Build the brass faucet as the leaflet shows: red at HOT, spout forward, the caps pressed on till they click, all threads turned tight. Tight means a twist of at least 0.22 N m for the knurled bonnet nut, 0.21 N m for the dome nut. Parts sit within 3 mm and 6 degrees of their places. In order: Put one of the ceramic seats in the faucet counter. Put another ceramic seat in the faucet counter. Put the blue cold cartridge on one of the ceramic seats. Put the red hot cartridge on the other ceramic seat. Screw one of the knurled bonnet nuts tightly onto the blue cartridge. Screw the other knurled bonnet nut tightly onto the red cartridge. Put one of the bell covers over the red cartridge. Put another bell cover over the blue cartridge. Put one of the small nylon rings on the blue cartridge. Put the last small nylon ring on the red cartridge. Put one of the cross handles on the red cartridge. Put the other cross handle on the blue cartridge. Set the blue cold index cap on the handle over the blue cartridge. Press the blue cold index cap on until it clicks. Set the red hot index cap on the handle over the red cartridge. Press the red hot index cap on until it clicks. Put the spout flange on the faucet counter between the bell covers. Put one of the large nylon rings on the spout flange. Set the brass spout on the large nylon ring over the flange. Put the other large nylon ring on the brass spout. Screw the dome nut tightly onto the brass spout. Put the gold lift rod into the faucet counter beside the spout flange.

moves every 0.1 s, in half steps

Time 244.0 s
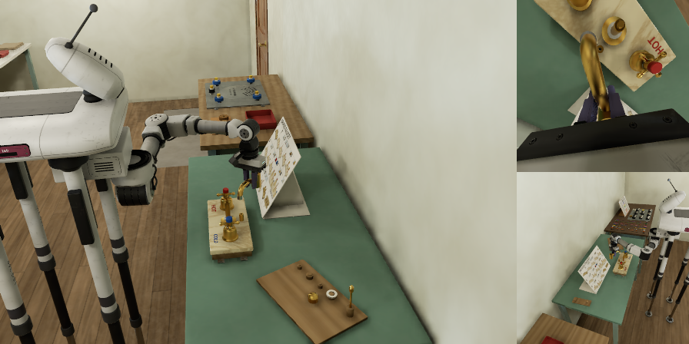C527 R484712628501600500412500547019e399661658

hold
hold
hold
hold
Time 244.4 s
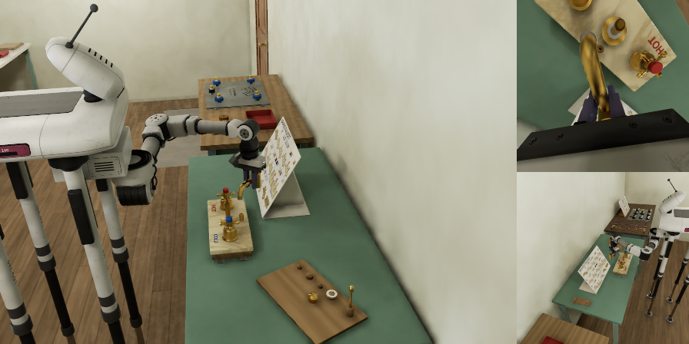C527 R484712628501600500412501547019e399661658

R495484496500510500500
R487470495500520500500
R474470487500528500500
R462478480498534501500
